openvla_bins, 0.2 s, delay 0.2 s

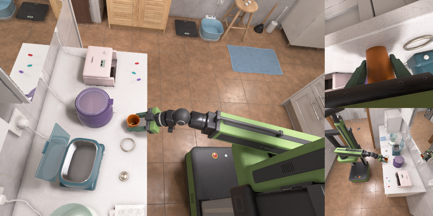R -147 73 934, -90 14 42, -9 87 -48, 56. Camera 901, 16 -47 -87

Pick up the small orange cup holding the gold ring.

129 123 118 128 128 128 122
